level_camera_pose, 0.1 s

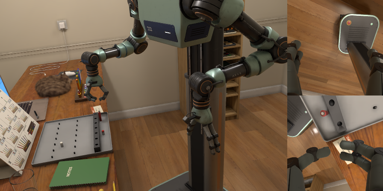R -302 584 1319, 0 100 1, -99 0 16, 16, tips 0 -17 130, 12 16 131, -12 15 130. L 167 589 873, 0 100 1, -49 0 87, 126, tips 0 75 145, 12 -74 147, -12 -74 147. Base. Camera 1429, -4 40 92, 100 9 0
R425646580500600501401500516016t500500500i500500500m500500500 L542647468500600501451500587126t500500500i500500500m500500500 B500500500

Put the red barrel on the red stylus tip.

R425646580500600500401500516016i500499500 L542647469500600500451500587126 B509536503
